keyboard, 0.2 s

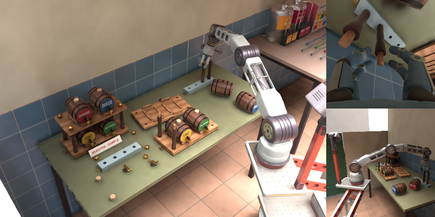R 261 1156 1909, -31 95 3, -9 0 -100, 36, tips 18 -26 147, 18 26 147, -18 26 147, -18 -26 146. Base. Camera 1329, 0 63 78, 100 0 0

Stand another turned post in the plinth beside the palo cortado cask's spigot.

> x1 thumb 0 2 0 index 0 -2 0 middle 0 -2 0 ring 0 2 0
